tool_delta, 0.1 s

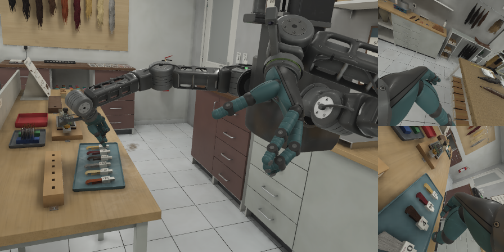R -309 428 1161, 46 88 8, -19 1 98, 28, tips 15 17 125, 15 77 125, 6 43 74, -10 40 66. L 90 132 431, -75 59 -30, -56 -33 76, 96, tips 15 12 123, 21 -106 124, 4 -106 125, -13 -107 122. Base. Camera 512, 2 28 96, 100 -8 0

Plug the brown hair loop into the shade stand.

R502500503500500500500t500500500i500500500m500500500r500500500 L500500500 B500500500
